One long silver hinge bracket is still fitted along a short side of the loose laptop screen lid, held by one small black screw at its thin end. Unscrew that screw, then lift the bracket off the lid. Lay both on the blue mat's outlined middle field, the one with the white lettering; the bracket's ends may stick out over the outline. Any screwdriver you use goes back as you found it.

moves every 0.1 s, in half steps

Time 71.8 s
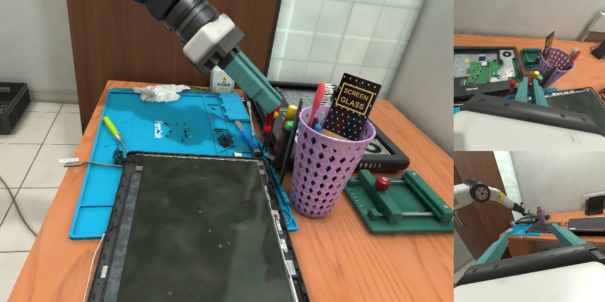C533 R365521274583507555555499417110e281435255 L524556372577560476470500404011e393479371

L495500501500540500500
L494500499500528500500
L494500499500518500500
L494500499
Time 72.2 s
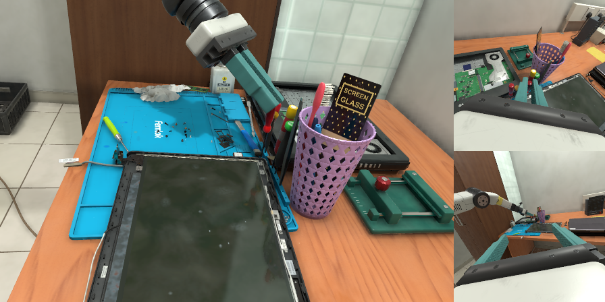C533 R366522274583507555555499417110e281435255 L523556372569560460450500414011e395486381

L496498500500502500500
hold
hold
L497508501
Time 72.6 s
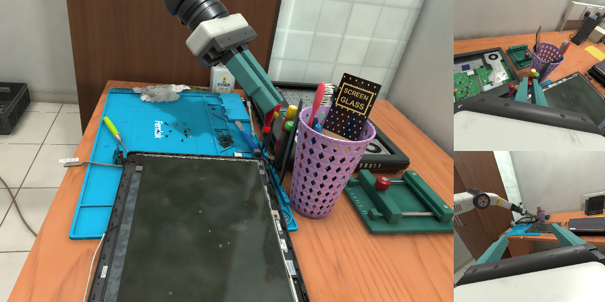C533 R366522274583507555555499417110e281435255 L523556372569560459449500414011e395487381

L497516501500498500500
L497512501500486500500
L497506501500472500500
L497506501500466500500
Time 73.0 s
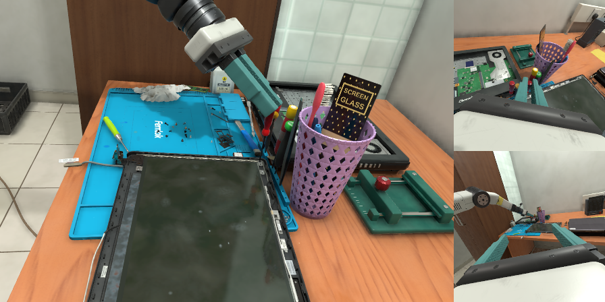C533 R365521274583507555555499417110e281435255 L523558373573560467458500409011e394483377

L496506500500464500500
L495506501500464500500
L495506501499464502500
L495508501499464502500
